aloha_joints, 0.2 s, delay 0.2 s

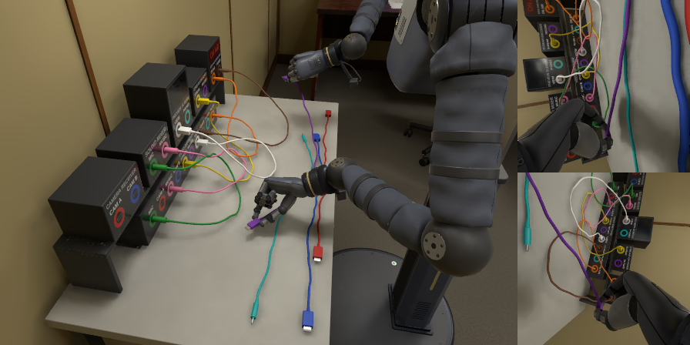R joints 22 79 -83 138 -37 -64 41, 374 -317 165, 59 -56 -59, 68 73 0, 4, tips 15 33 125, 16 60 126, 7 45 63, -10 43 56, -22 42 51. L joints -7 37 -55 112 -52 -63 26, 382 201 37, 52 61 -59, -77 63 -3, 5, tips 14 -33 124, 16 -60 126, 6 -44 66, -10 -41 58, -21 -40 53. Torso joints 800. Base. Camera 266 829 673, 15 -78 -61, -98 -18 0
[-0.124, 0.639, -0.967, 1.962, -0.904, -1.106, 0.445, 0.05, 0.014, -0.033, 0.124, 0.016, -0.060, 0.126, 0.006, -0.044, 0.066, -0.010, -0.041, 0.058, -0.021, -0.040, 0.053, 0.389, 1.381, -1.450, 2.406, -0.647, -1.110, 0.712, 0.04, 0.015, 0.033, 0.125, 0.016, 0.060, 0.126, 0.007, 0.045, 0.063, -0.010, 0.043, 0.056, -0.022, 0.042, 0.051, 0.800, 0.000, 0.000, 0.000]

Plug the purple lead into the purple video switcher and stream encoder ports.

[-0.119, 0.660, -0.970, 2.007, -0.879, -1.098, 0.407, 0.00, 0.015, -0.039, 0.122, 0.017, -0.053, 0.124, 0.006, -0.045, 0.066, -0.011, -0.042, 0.058, -0.021, -0.040, 0.053, 0.397, 1.386, -1.445, 2.405, -0.639, -1.087, 0.703, 0.00, 0.015, 0.044, 0.121, 0.018, 0.049, 0.122, 0.007, 0.045, 0.063, -0.010, 0.043, 0.057, -0.021, 0.041, 0.052, 0.800, 0.000, 0.000, 0.000]
